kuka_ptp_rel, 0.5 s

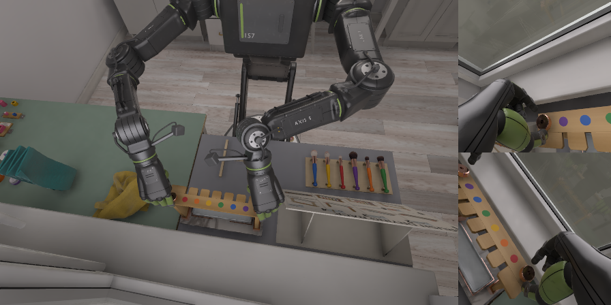R joints 76 38 -69 75 72 -61 7, 636 -193 223, 0 0 -100, 88 47 0, 19, tips 15 23 124, 15 71 125, 6 44 74, -10 40 66, -21 39 60. L joints 89 12 -91 71 52 -86 86, 628 59 228, 0 0 -100, -90 -44 0, 19, tips 15 -23 124, 16 -70 125, 6 -43 74, -10 -40 66, -21 -39 59. Torso joints 432. Base. Camera 819 71 871, -46 -17 -87, -20 98 -8

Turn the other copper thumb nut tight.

R: PTP_REL {A1 -0.53, A2 -0.01, A3 -0.22, A4 0.23, A5 -1.40, A6 0.38, A7 2.34}
R: GRIP(19.8)
L: PTP_REL {A1 -0.58, A2 -0.11, A3 -0.18, A4 -0.18, A5 -0.46, A6 0.41, A7 0.25}
L: GRIP(19.3)
